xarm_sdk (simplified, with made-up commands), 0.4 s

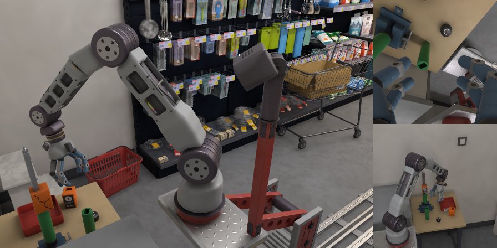R 609 -339 247, -14 24 -96, -86 -51 0, 71, tips 18 -44 147, 18 43 147, -18 44 147, -18 -43 146. Camera 770 646 926, -50 -74 -46, -83 56 0
arm.set_servo_cartesian([608.8, -339.3, 246.6, -180.0, 15.9, -59.1])
arm.set_gripper_position(479)
arm.move_thumb(18.5, -43.6, 146.9)
arm.move_index(18.4, 43.5, 146.8)
arm.move_middle(-18.4, 43.6, 146.5)
arm.move_ring(-18.4, -43.3, 146.5)

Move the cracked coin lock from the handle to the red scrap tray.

arm.set_servo_cartesian([694.0, -352.9, 271.8, -179.6, 28.3, -78.2])
arm.set_gripper_position(480)
arm.move_thumb(18.5, -43.5, 147.0)
arm.move_index(18.4, 43.4, 146.8)
arm.move_middle(-18.4, 43.3, 146.5)
arm.move_ring(-18.4, -43.4, 146.5)
